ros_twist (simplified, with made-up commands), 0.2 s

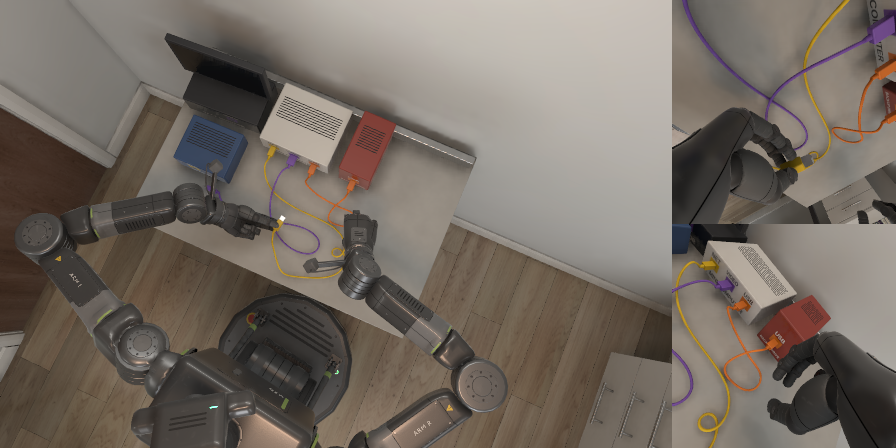R 465 5 147, 4 2 -100, 87 48 5, 20, tips 15 29 124, 24 64 125, 6 65 125, -10 41 66, -21 39 59. L 385 184 112, 26 -95 -17, -1 -18 98, 6, tips 15 -37 123, 23 -58 125, 6 -58 125, -10 -43 56, -22 -42 51. Base. Camera 310 -48 1363, 13 8 -99, 52 -85 0

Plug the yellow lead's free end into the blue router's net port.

right_twist: {linear: {x: 0.001, y: 0.005, z: 0.000}, angular: {x: -0.02, y: 0.00, z: 0.00}}
right_gripper: {position: 0.020}
right_thumb: {thumb_x: 0.000, thumb_y: 0.000, thumb_z: 0.000}
right_index: {index_x: 0.000, index_y: 0.000, index_z: 0.000}
right_middle: {middle_x: 0.000, middle_y: 0.000, middle_z: 0.000}
right_ring: {ring_x: 0.000, ring_y: 0.000, ring_z: 0.000}
right_little: {little_x: 0.000, little_y: 0.000, little_z: 0.000}
left_twist: {linear: {x: 0.001, y: 0.002, z: -0.001}, angular: {x: 0.00, y: 0.00, z: 0.00}}
left_gripper: {position: 0.000}
left_thumb: {thumb_x: 0.000, thumb_y: 0.000, thumb_z: 0.000}
left_index: {index_x: 0.000, index_y: 0.000, index_z: 0.000}
left_middle: {middle_x: 0.000, middle_y: 0.000, middle_z: 0.000}
left_ring: {ring_x: 0.000, ring_y: 0.000, ring_z: 0.000}
left_little: {little_x: 0.000, little_y: 0.000, little_z: 0.000}
cmd_vel: {linear: {x: -0.017, y: 0.226}, angular: {z: 0.14}}
